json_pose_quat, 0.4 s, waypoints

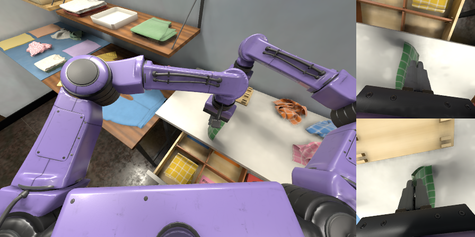R 538 -274 218, 0 0 -100, -57 -82 0, 8. L 364 -154 218, 0 0 -100, 57 82 0, 2. Base. Camera 119 -2 650, 53 -2 -85, -3 -100 0
{"right": {"position": [0.538, -0.274, 0.218], "rotation": [0.002, 0.954, -0.301, -0.002], "gripper": 0.008}, "left": {"position": [0.364, -0.154, 0.218], "rotation": [0.001, 0.300, 0.954, -0.001], "gripper": 0.002}, "base": [0.000, 0.000, 0.000]}

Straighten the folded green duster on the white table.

{"right": {"position": [0.573, -0.226, 0.170], "rotation": [0.000, 0.954, -0.301, 0.000], "gripper": 0.007}, "left": {"position": [0.398, -0.105, 0.170], "rotation": [0.001, 0.300, 0.954, 0.000], "gripper": 0.003}}
